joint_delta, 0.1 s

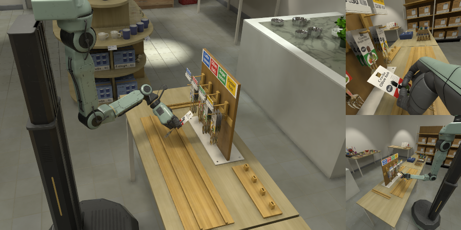R joints -35 -4 102 128 86 -46, 545 90 129, 67 6 -74, 6 -100 -2, 0, tips 22 44 129, 25 67 130, 8 54 76, -14 52 68. Torso joints 771. Base. Camera 227 -1398 1201, 15 82 -55, 99 -17 2

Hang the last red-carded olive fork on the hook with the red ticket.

R477487489440451602500t501505498i500496498m500500500r500500500 B500500500
